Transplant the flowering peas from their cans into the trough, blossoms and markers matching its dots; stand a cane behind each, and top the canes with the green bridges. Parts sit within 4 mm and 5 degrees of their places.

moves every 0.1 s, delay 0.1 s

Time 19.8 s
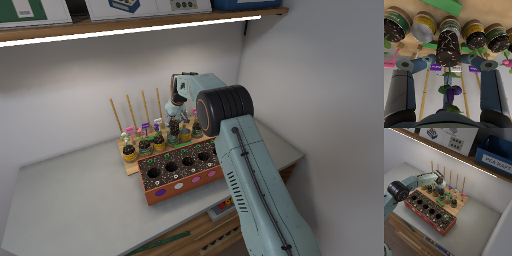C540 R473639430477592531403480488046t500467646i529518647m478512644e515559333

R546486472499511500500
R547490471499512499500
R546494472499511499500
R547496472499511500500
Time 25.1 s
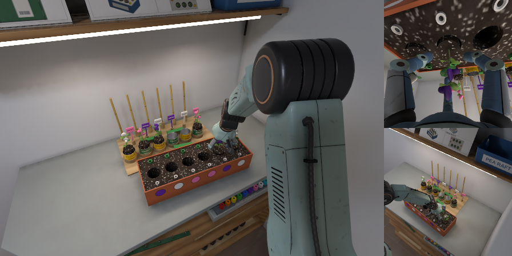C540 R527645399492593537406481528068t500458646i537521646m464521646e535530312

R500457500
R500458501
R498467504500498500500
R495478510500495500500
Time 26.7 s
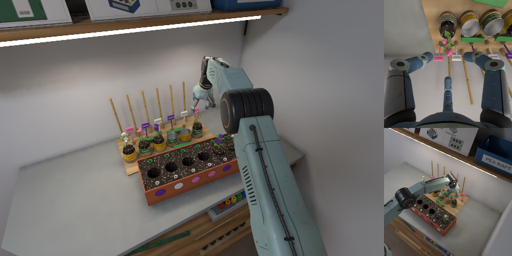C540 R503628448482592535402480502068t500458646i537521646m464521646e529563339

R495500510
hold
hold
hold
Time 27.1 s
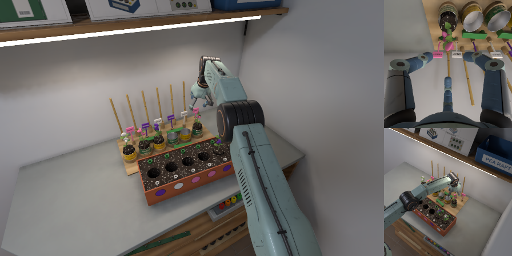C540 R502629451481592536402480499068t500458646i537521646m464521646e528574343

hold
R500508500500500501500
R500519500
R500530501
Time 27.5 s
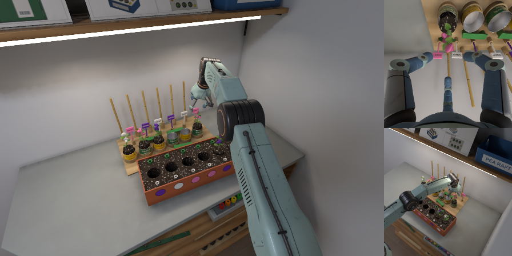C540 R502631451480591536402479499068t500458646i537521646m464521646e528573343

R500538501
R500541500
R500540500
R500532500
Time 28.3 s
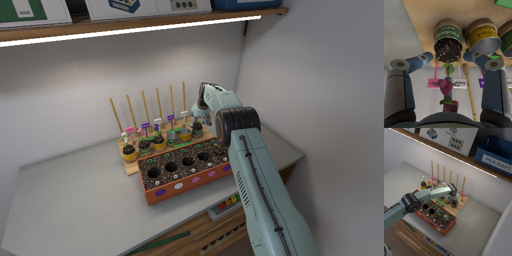C540 R502657451480591536402479499068t500458646i537521646m464521646e528580345

hold
R500500500
hold
Rt500506500i495497500m505497500
Rt500512500i490494500m510494500
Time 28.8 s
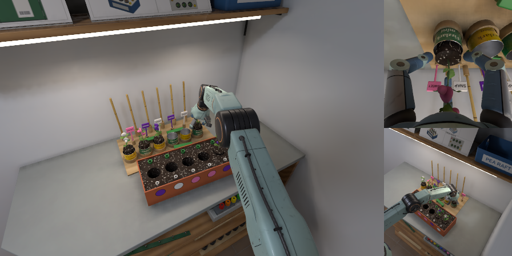C540 R502659451480591536402479499067t500458646i536521646m464521646e528581346

Rt500512500i490494500m510494500
Rt500501500i499500500m501499500
Rt500502499i496497499m502499499
Rt500504498i494495498m503498498
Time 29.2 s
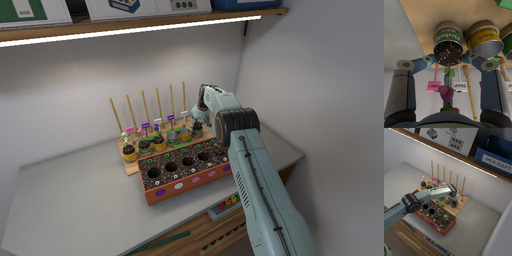C540 R502659451480591536402479499053t500466647i531519647m472516646e528581346

Rt500507498i493494498m506497498
hold
Ri494494498
Ri494493498
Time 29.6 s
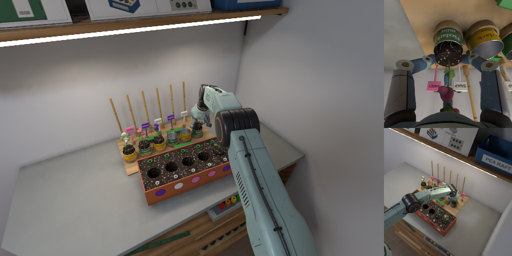C540 R502659451480591536402479499047t500467646i529519646m477514644e528581346

hold
R500498500
R500491500
R500482500
R500471500
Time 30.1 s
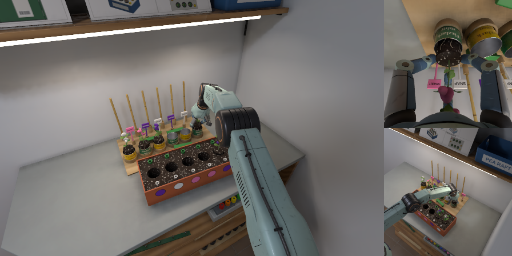C540 R502656451480591536402479499047t500467646i529519646m477513644e528580345

R500464499500501500500
R500465494500506500500
R500470488500511500500i495492498
R501476479500514500500
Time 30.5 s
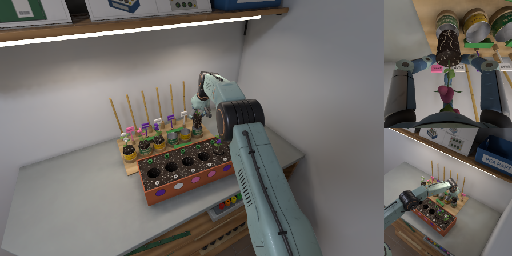C540 R502642450482591537402479505047t500467646i529519646m477513644e527573343

R502481470500515500500
R502486466499516500500
R502491466499517500500
R504494463499518499500
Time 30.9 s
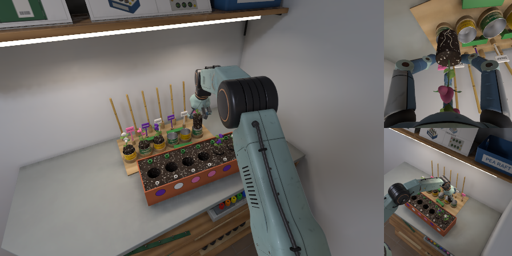C540 R503635437491591540406478528047t500467646i529518646m477513644e526553332

R506495458499518499500
R507496454500517500500
R508497452500517500500
R508499452499517500500
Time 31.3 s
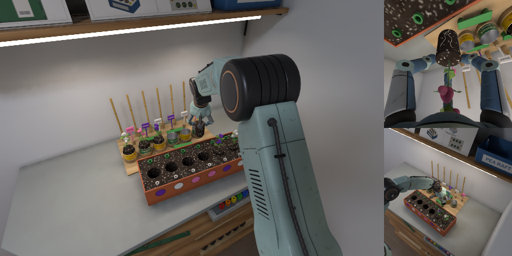C540 R506633418502591542417478551047t500467646i529518646m477513644e525538319

R508500454498517500500
R508501457499517500500
R508501461499516499500
R506500470499512499500
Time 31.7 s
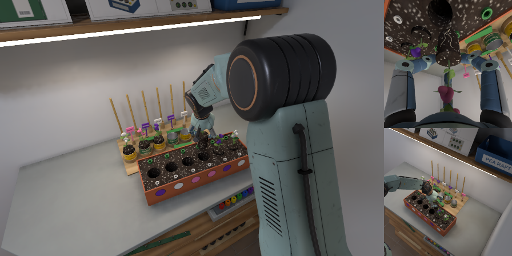C540 R510632399512591540432478570047t500467646i529518646m477513644e525528306

R504500480499508500500
R502500490499505500500
hold
hold
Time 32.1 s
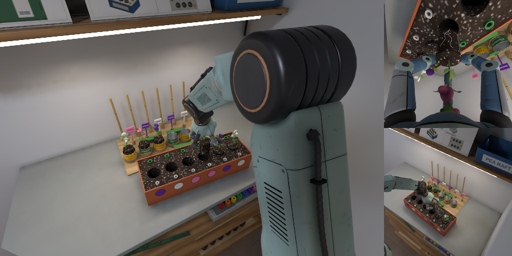C540 R512632391517591538440479577047t500467646i529518646m477513644e525525300

hold
hold
R499507500
R499515500
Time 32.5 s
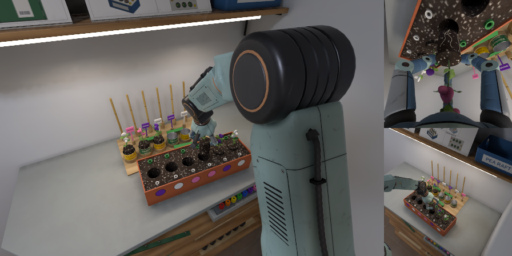C540 R512633391517591537440479578047t500467646i529518646m477513644e525525301

R499521500
R499524500
R500525500
R500525499
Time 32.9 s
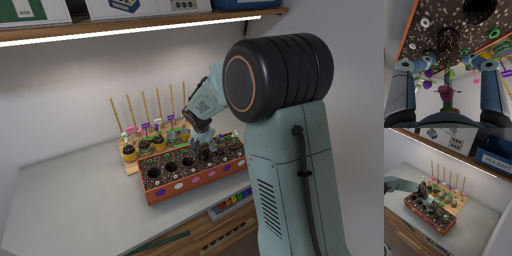C540 R511642391517591537440479578047t500467646i529518646m477513644e523527305

R500520499500499501500
R500514500
R500511500500500500500
R500510500
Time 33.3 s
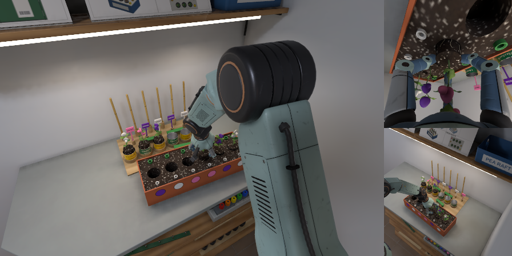C540 R511650391516591537440479577047t500467646i529518646m477513644e522531309

hold
hold
hold
Rt500503499i498496499
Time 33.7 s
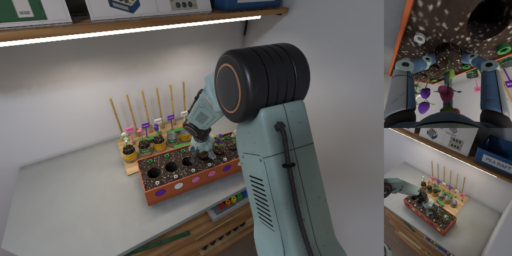C540 R511652391516591537440479577047t500467646i529518646m477513644e521532311

Rt500501500i499500500
Rt500498500i502501500m498501500
Rt500496500i503502500m496502500
Rt500492500i507503500m490506501
Rt500493500i506502500m490506502
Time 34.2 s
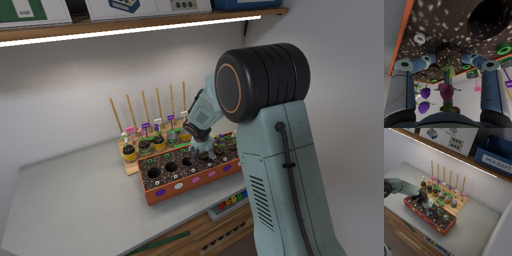C540 R511652391516591537440479577051t500465646i531520647m476514644e521532310

Ri503501500m491505502
Ri501500500
R500499500
R500498500
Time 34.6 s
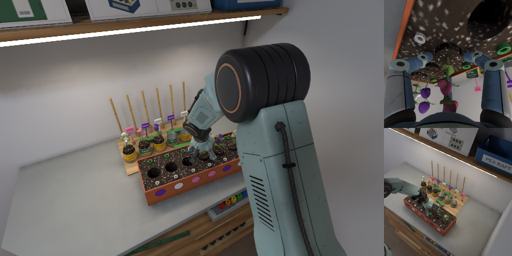C540 R511652391516591537440479577067t500458646i536521647m465520646e521532310

R500497500
R500496500
R500497500
hold
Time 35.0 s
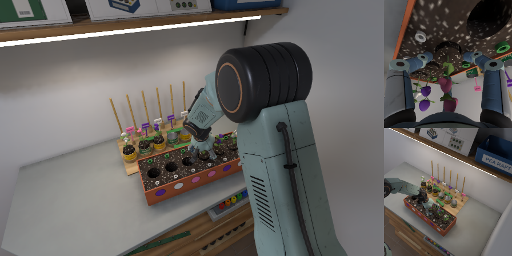C540 R511651391516591537440479577067t500458646i536521647m464520647e522531310

hold
R500490500
R500478500
R500465500
